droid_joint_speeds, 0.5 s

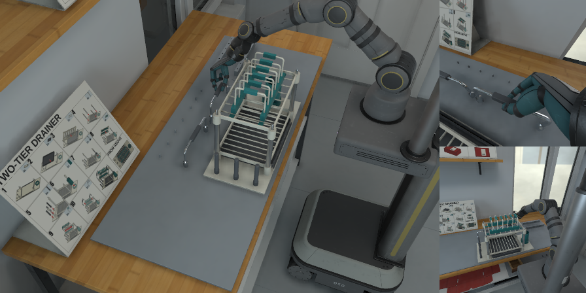R joints 6 45 6 80 43 38 -18, 608 101 101, -21 57 -79, 97 0 -26, 4, tips 13 27 104, 13 50 106, 5 37 53. Torso joints 577. Base. Camera 159 1238 1141, 25 -63 -74, -93 -36 0

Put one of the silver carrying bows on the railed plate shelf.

[0.01, -0.31, -0.09, -0.19, -0.13, 0.35, 0.24, 1.00, 0.000, 0.000, 0.000, 0.000, 0.000, 0.000, 0.000, 0.000, 0.000, 0.000, 0.000, 0.000, 0.000]
